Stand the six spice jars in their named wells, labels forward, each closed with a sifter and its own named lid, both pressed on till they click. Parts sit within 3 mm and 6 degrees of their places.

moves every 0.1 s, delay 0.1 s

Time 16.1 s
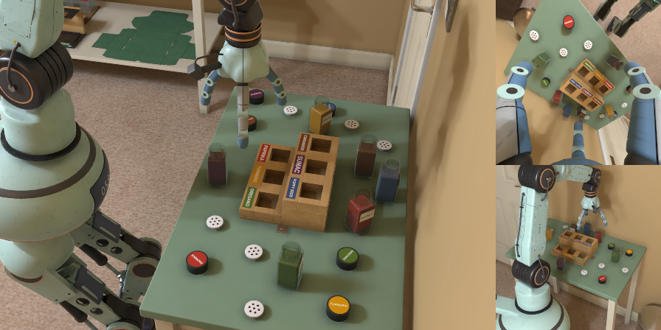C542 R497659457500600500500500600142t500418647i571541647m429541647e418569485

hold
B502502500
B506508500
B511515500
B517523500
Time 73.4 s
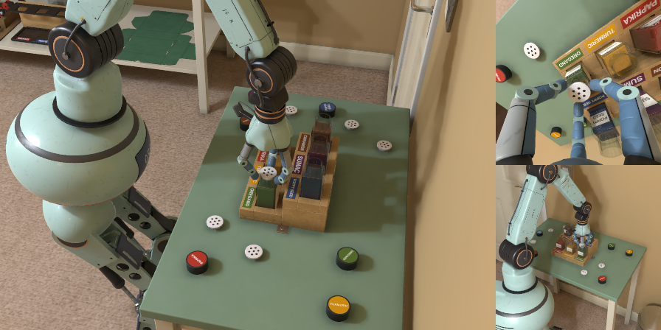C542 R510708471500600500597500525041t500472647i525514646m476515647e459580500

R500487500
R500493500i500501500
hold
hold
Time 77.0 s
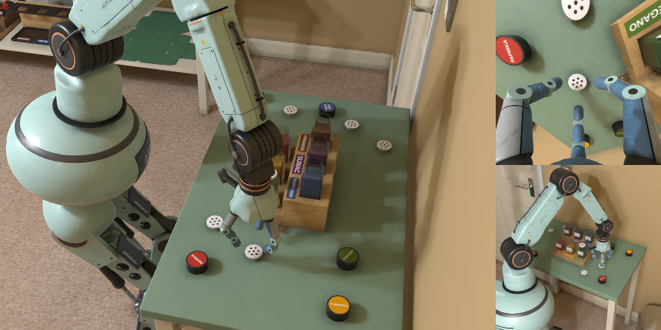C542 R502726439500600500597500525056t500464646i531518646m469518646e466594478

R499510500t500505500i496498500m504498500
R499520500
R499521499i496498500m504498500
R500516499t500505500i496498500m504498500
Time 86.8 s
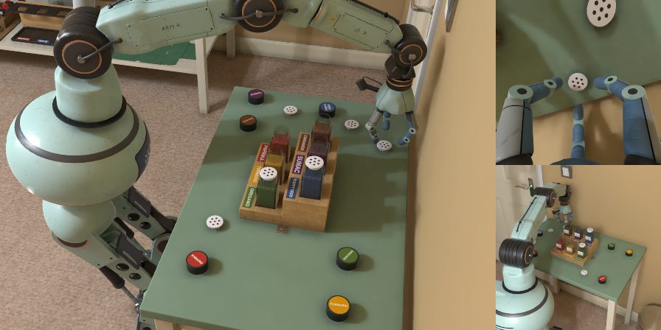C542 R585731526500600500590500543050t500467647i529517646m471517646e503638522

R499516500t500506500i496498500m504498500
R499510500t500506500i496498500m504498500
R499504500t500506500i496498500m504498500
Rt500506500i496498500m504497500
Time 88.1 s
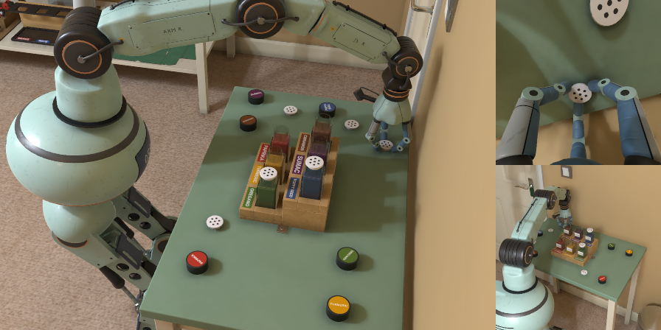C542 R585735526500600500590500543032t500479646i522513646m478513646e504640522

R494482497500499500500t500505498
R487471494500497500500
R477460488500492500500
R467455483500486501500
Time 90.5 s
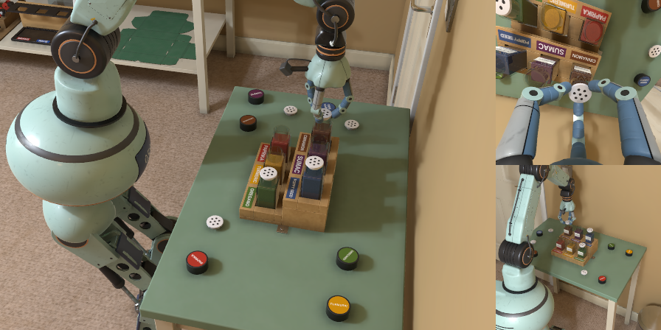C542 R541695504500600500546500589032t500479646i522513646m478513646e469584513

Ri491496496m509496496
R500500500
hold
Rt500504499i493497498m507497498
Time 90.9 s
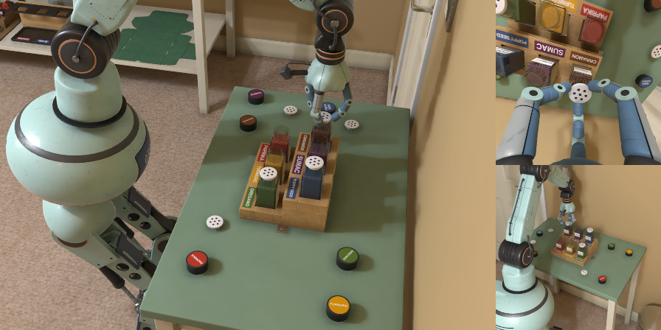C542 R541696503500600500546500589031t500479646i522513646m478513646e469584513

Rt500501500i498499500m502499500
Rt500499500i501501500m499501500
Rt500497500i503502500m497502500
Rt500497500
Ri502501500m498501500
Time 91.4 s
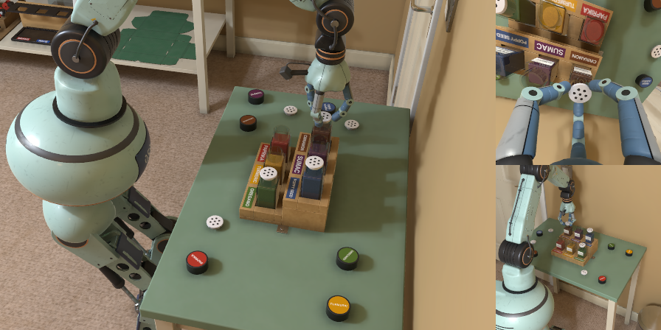C542 R541696503500600500546500589036t500477647i524514646m476514646e469584513

Rt500496500i500499500m500499500
Ri499499500m500499500
R500499500t500497500
R500492500
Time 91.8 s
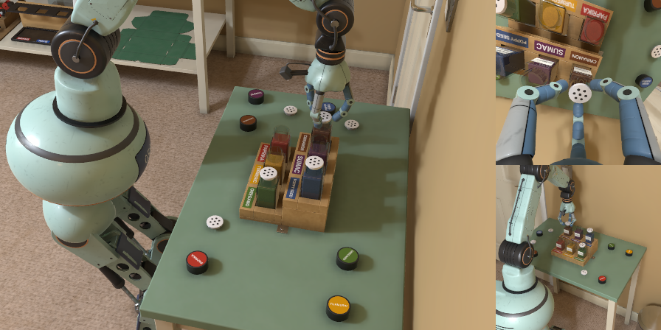C542 R541696503500600500546500589040t500473647i524514646m475514646e469584513

R500486500t500499500
R500489500
Ri501500500
hold
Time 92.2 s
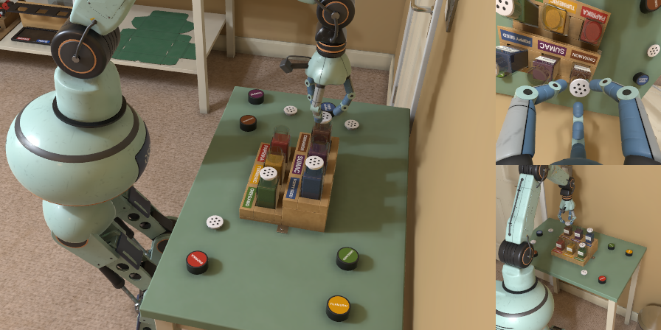C542 R541692503500600500546500589040t500472647i524514646m475514646e467583513

hold
R500499500t500512500i490495500m510495500
hold
R500501500t500512500i490494500m511494500
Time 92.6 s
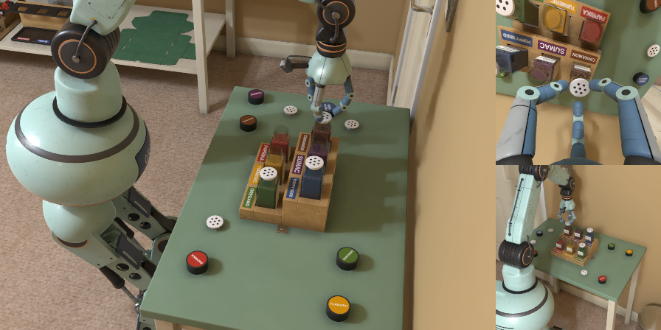C542 R541692503500600500546500589026t500480647i519511647m481511647e467583513

R500504500i495497500m505497500
R500507500t500501499i499499499m501499499
R500510500t500505498i494496497m506497497
R500511500t500501500i498499500m501499500
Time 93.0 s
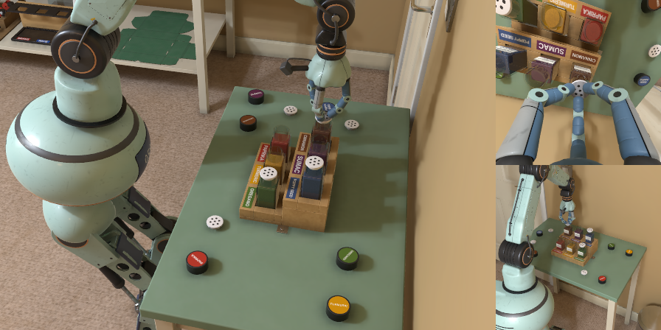C542 R541694504500600500546500589013t500485646i513507645m487507645e468584513

R499514500m501500501
R500515500t500503498i497499499m503499499
R500516500t500509495i490495494m510494494
R500517500t500513493i486492491m514492491
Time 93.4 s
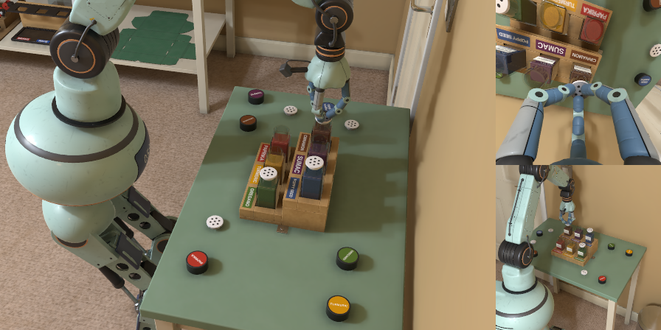C542 R541695503501600500546500589008t500487645i510506643m490506643e468584513

Rt500515493i485491491m515491491
Rt500514494i486492491m514492491
Rt500514494i485492490m515492490
R502511504t500513494
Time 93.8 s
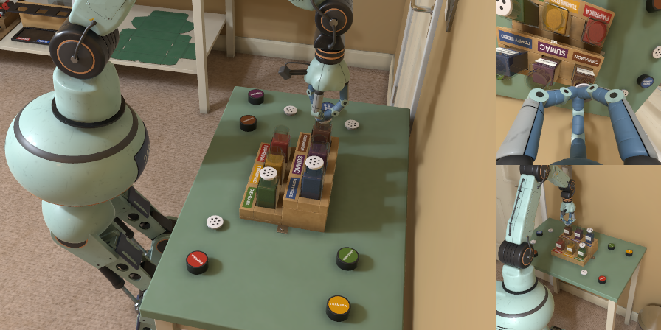C542 R540695502500600499546501589000t500492642i506502640m495503640e469584513

R502503504t500503498i494497496m506497496
R502494504t500485503i512508503m488507503
R500486508t500474505i524515506m475515506
R497482514t500474505i525515506m475515506
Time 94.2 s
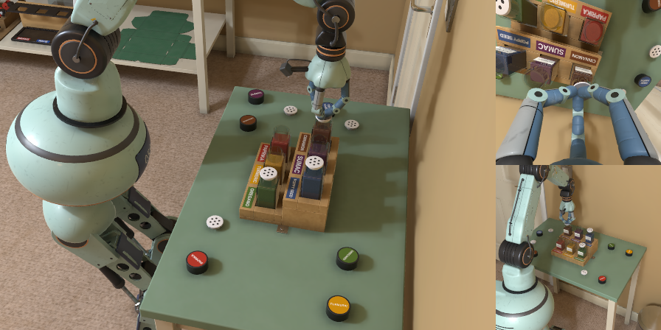C542 R541692505500600500546500589018t500480644i514508643m486507643e467583514

R493493529500502500500t500483502
R491508543500504500500
R491521549500504500500
R490529549501505500500
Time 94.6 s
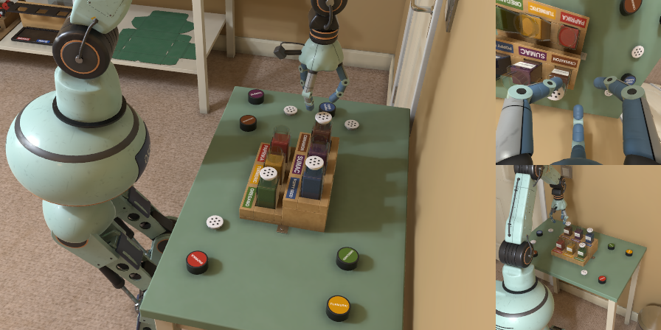C542 R537695521500600499550501587056t500464647i531518647m469518647e465582520

R490533548501505500500
R490534547501505500500
R490535548501505500500
R490534548500505500500
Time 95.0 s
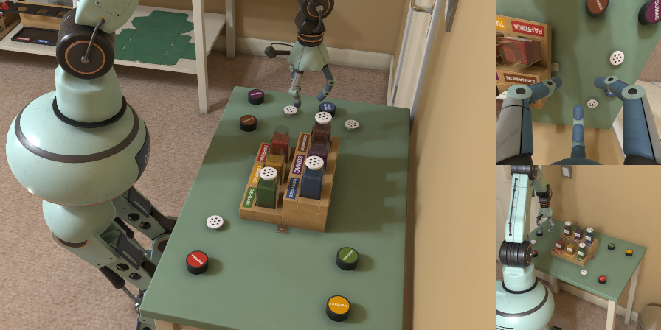C542 R533709542500600500557500582057t500463646i531518647m469518647e471586528

R490533547500505500500
R491532543501505499500
R493528532501504499500
R496521519501503500500
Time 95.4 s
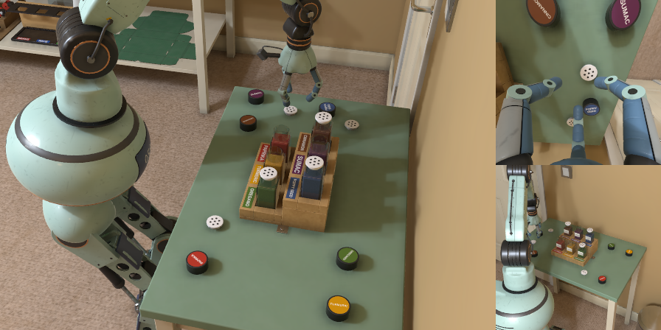C542 R529723561500600499563501578057t500463646i532518647m469518647e476594539

R498511509
hold
hold
hold
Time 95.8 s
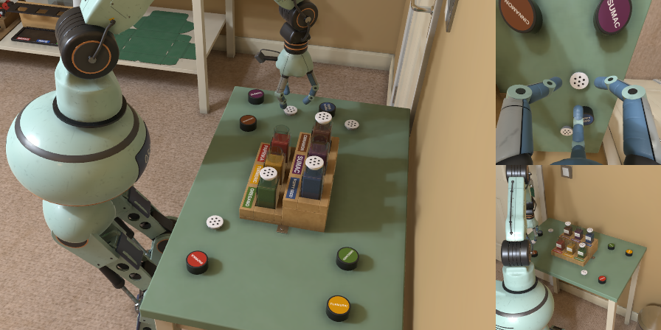C542 R528726563500600500564500577057t500463646i532518647m469518647e478595540

hold
R500511500t500505500i495497500m505497500
R499521501
R498521501t500505500
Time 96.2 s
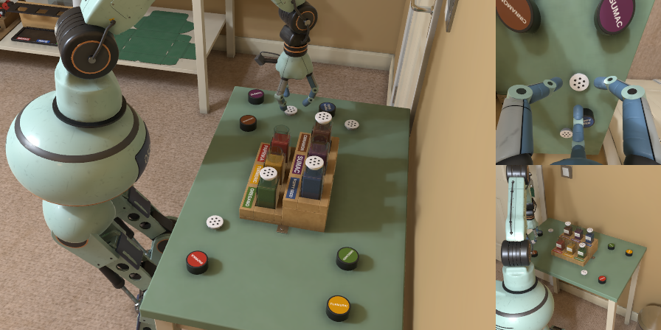C542 R528731563500600500564500577050t500467646i529516647m472516647e480598541

R499515501t500505500i495497500m505497500
R499510501t500505500i495497500m505497500
R500505500t500505500i495497500m505497500
Rt500505500i495497500m505497500
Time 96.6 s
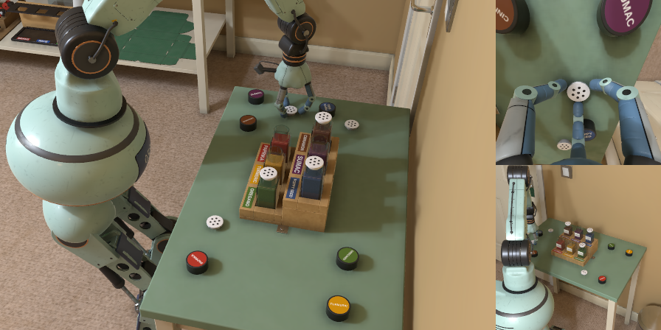C542 R528735563500600500564500577038t500473646i523513647m477513647e482601542

Rt500505500i495497500m505497500
Rt500505500i495497500m505497500
Rt500502499i496498498m504498498
Rt500505497i491495495m509495495
Rt500506497
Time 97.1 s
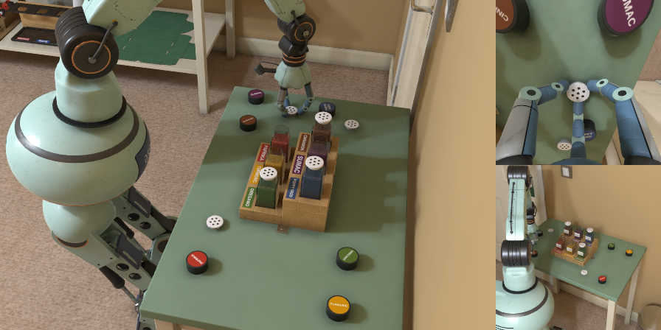C542 R527735563500600500564500577032t500475647i521512647m479512647e482601542

hold
R500499500i492496497m508496497
R500497500
R500493499
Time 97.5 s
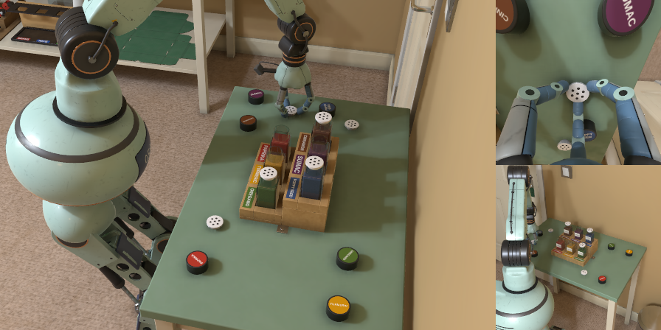C542 R528735563500600500564500577032t500475646i520511646m479512646e482601542

R499485493
R497476484500502500500
R494471469500506500500
R492469456500509500500
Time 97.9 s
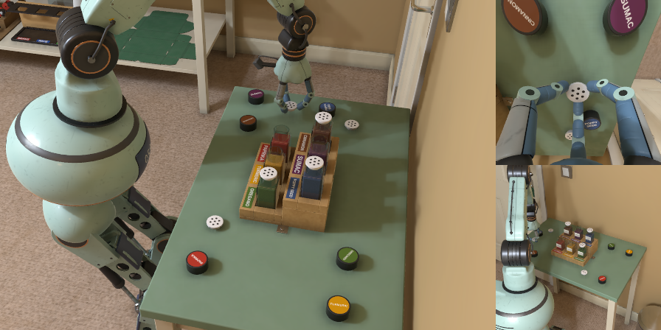C542 R526726556500600500567500574032t500475646i520511646m479512646e476593536

R491470450500512500500
R491470449499513501500
R491469448499513501500
R491469449499514500500
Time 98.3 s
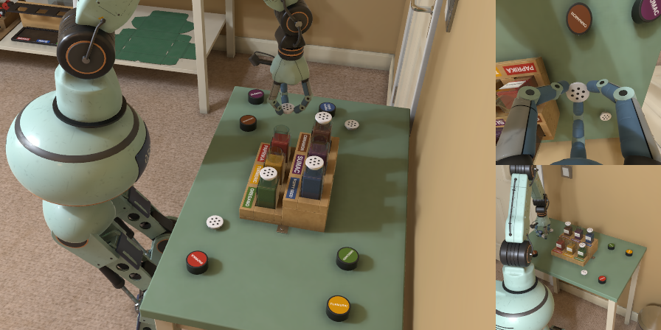C542 R523712533500600501579499561032t500475646i520511646m479512646e466582524

R491471450499514500500
R491473452499513501500
R493482462500510501500
R496492473499507501500
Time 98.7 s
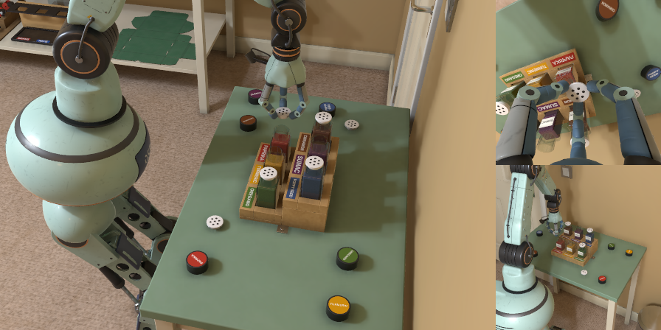C542 R519701513500600501589499545032t500475646i520511646m480512646e457576517

R498498486
R500500496
hold
hold
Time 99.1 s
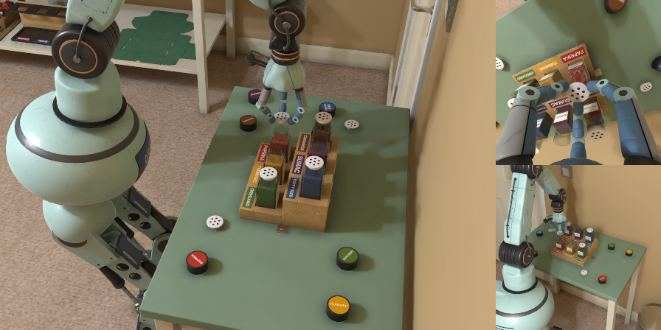C542 R518700509500600500591500542032t500475646i520511646m479512646e456576516

R501507501
R501513501
R501514501m507495497
R500512500
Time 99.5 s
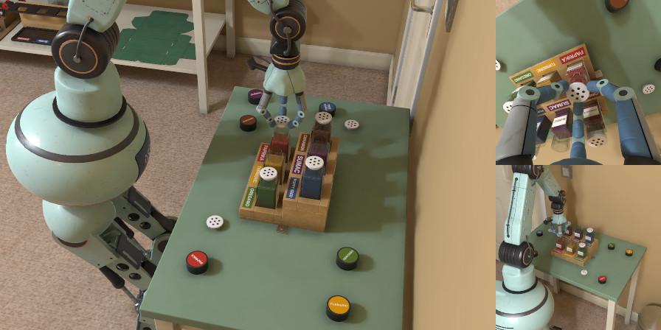C542 R519705510499600500591501542032t500475646i520511646m479512646e459578516

R499511500
R500511500500501499500
R500507500
hold
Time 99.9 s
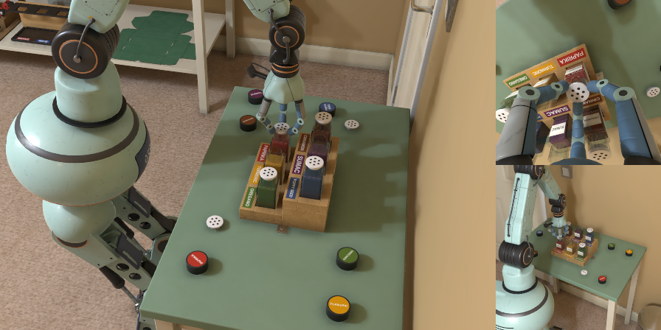C542 R519709510500600500591500541032t500475646i520512646m479511646e462579515

hold
Rt500503499i496498499m504498499
Rt500499500i500499500m501500500
Rt500498500i502501500m498501500
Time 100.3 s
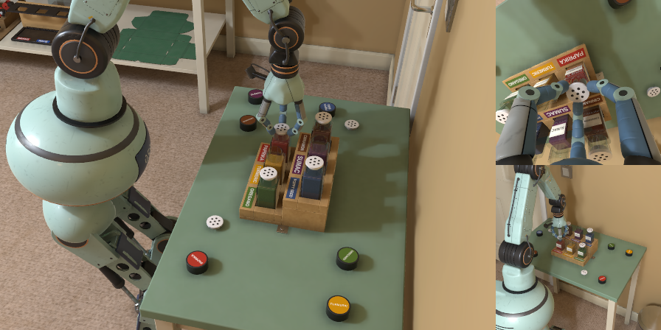C542 R519709510500600500591500541033t500475646i521512647m479512647e462579515

Rt500497500i503502500m497501500
hold
Ri501501500
R500496500i501501500m499501500
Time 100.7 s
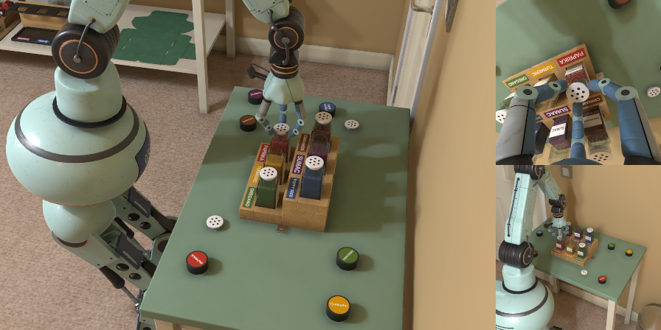C542 R519709510500600500591500541039t500472646i523513647m476513647e462579515

R500489500i501501500
R500487500m499501500
hold
Rm500501500
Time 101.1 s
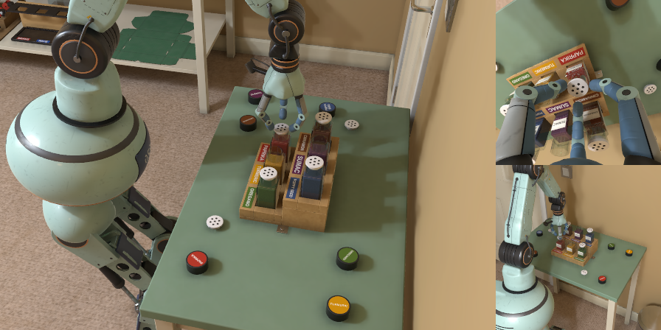C542 R519705510501600500591500541040t500472646i524514647m475513647e459578516

hold
hold
R500499500t500511500i489494500m511494500
R500498500
R500500500t500512500i490494500m511494500
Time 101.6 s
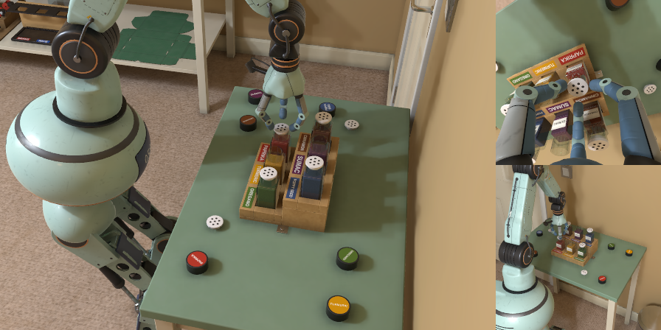C542 R519705510500600500591500541031t500477647i520512647m479512647e459578516

R500504500t500504498i494496497m506497497
R500508500t500512495i484491491m516491491
R500510500t500503499i495497498m505497498
R500510500t500508497i490494495m511494495
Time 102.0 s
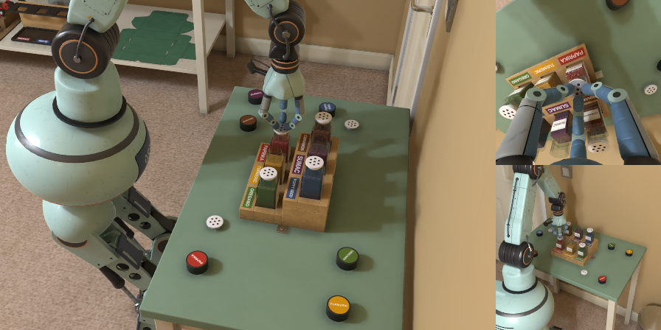C542 R519707510500600500591500541003t500489643i507504643m493504643e461579515

R501511500t500510495i486492491m514492491
R501513501t500505498i492495495m509495495
R502514501i493497496m507496496
R502514501501500501500i493497497
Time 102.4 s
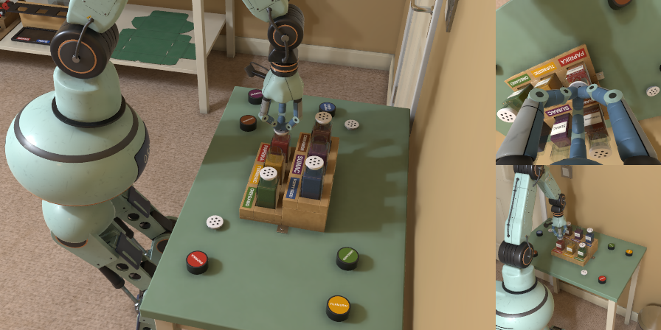C542 R518708510501600499591500542000t500492641i506502642m495502642e461579515

Rt500504499i492496496m508496496
Rt500505499i490496495m510495495
Rt500506498i489495494m510495494
Rt500507498m511495494
hold
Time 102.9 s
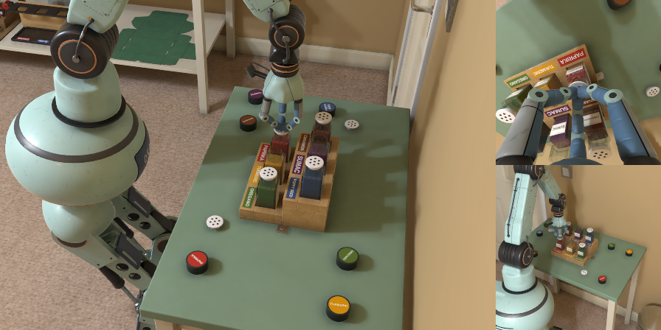C542 R518708510500600500591500542000t500492641i506502641m495502641e462579515

R501512500t500506498
R501503501t500498501i498500499m502500499
R501492501t500483504i513509504m486509504
R504480503t500477505i524515505m475515505
R509470507500499499500t500476503i524515504m476515504
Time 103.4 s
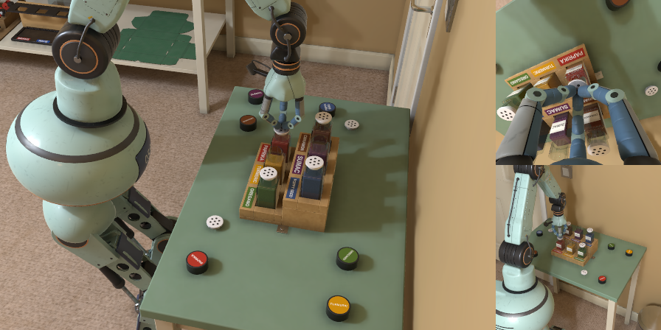C542 R519704510500600500591500542022t500478645i515508645m485508644e459578516

R521469516500498500500
R533475524500498500500t500493500
R540497529500497500500
R543518532500497500500
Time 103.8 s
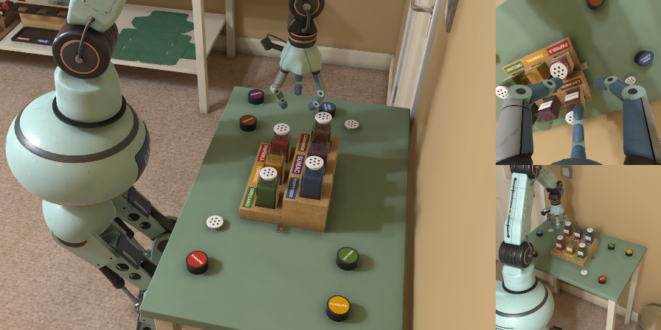C542 R532695520500600500589500545056t500464646i531518646m469518646e462579519

R543531532500497500500
R542535532501496499500
R541535531501496499500
R542536531500497499500
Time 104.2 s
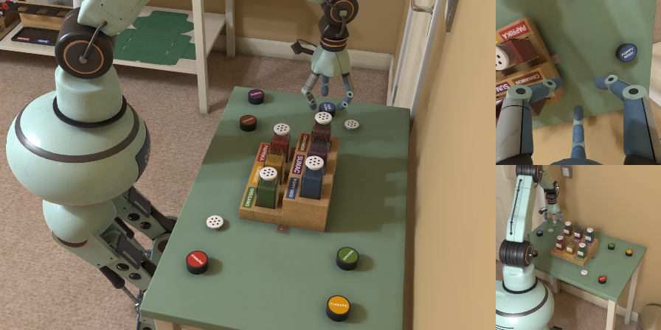C542 R550708534499600500587501549057t500464646i532518646m469518646e480595525

R542536531500497499500
R539534529501496499500
R528530521
R517524513500498499500
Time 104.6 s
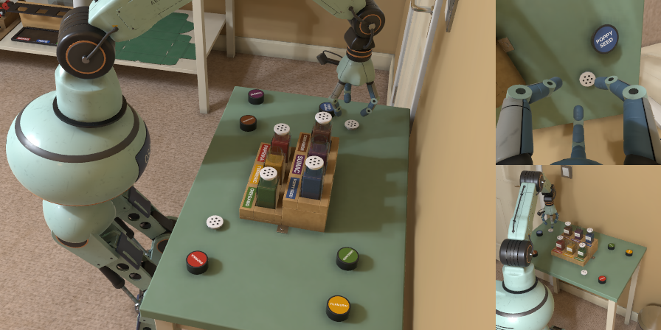C542 R566723546499600500585501553057t500464646i532518646m469518646e493614532

R508513506
hold
hold
hold
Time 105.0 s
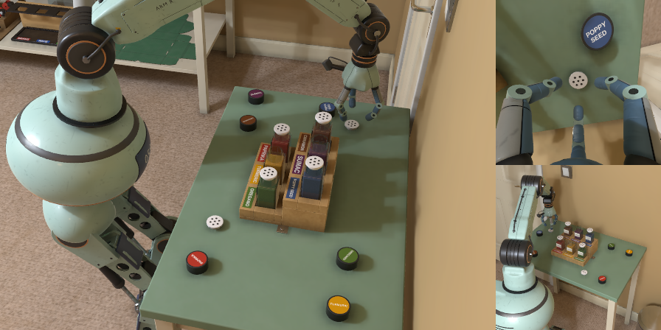C542 R568726547499600500584501554057t500464646i532518646m469518646e495618533

R499511500t500504500i496498500m504498500
R498521501
R498521501t500504500i496498500m504498500
R499516501t500504500i496498500m504498500
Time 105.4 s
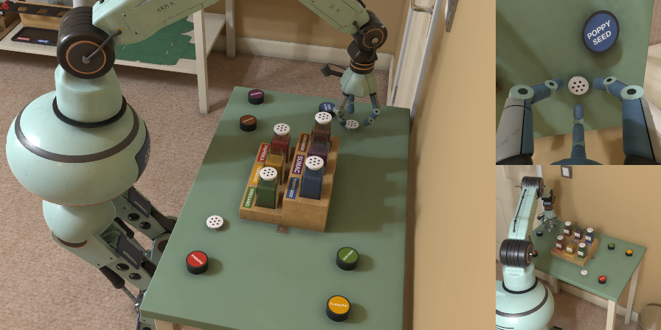C542 R567733548500600500584501554049t500467646i528516646m472517646e496621533

R499510500t500504500i496498500m504498500
R500505500t500504500i496498500m504498500
R500502500t500504500i496498500m504497500
Rt500504500i496498500
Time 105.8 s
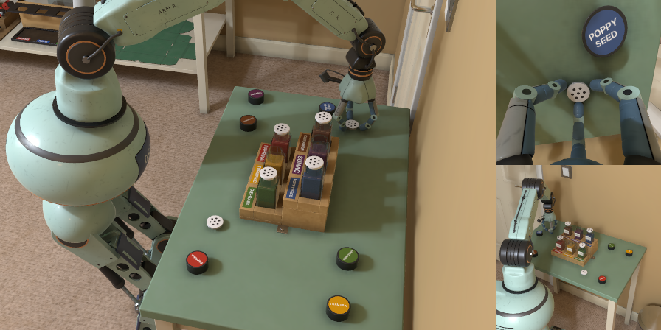C542 R567736548500600500584500554039t500472646i524514646m476514646e497622533

Rt500504500i496498500m503497500
Rt500504500i496498500m504498500
Rt500502500i496497500m504498500
Rt500502499i497498499m503499499
Rt500505498i493496497m507496497
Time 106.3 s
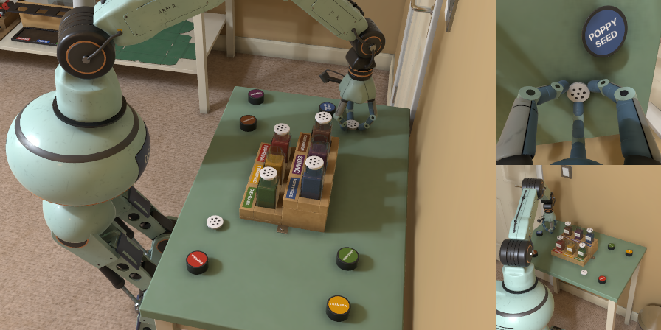C542 R567735548500600500584500554033t500475647i521513647m479512647e497622533

R500500500t500506497i492495496m508495496
R500497500
R500493499t500506498i493496497m507496497
R498484495
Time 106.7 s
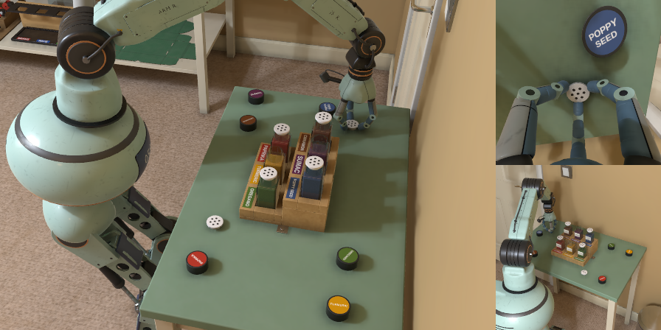C542 R567734548500600500584500554032t500476646i520512646m479512646e497621533

R494474489
R489464479
R485459470
R483456465500499500500
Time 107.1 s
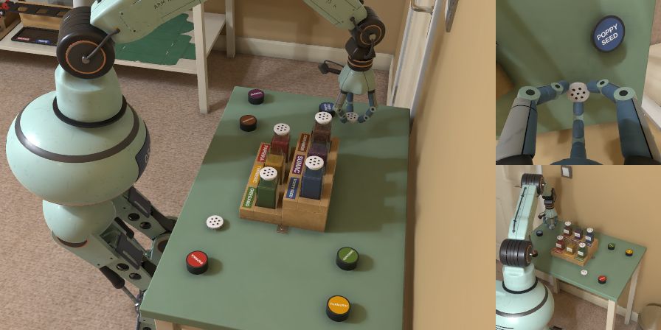C542 R564722541500600500584500554032t500476646i520512646m479512646e490608528

R482456464
R482456463500499501500
R482457463
R482458462500499501500
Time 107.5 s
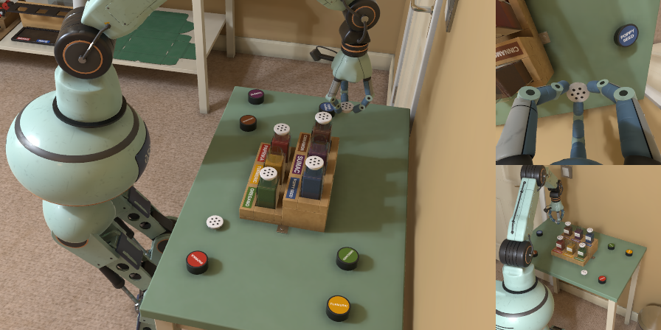C542 R556703525501600500583499555032t500476646i520512646m479512646e479593520

R481463460
R478474454
R476485450499499501500
R475491448
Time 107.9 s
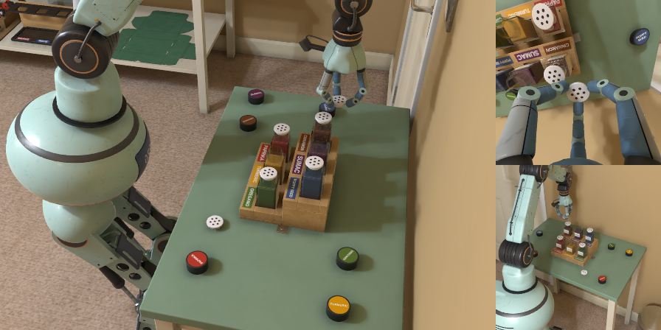C542 R547689506500600501583499556032t500476646i520512646m479512646e469584513

R476494451500499501500
R482499463
R488504475i494495497m506495497
R495504488499500500500
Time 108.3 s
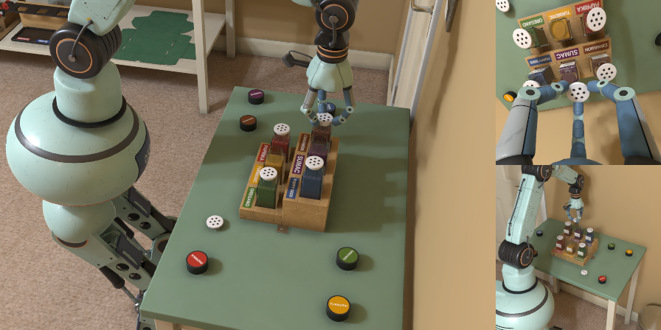C542 R538687487500600501582499557032t500476646i520512646m479512646e464582507

hold
R500500500
hold
R500502500
